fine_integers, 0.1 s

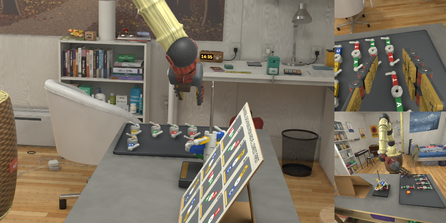R 678 241 171, 9 81 -58, 99 -11 -1, 45. Camera 696 -1428 527, -5 97 -24, 100 6 3
67755,24079,17150,-17594,-15647,-8921,4463

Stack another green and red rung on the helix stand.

68404,30190,14569,-17019,-16042,-8764,4463
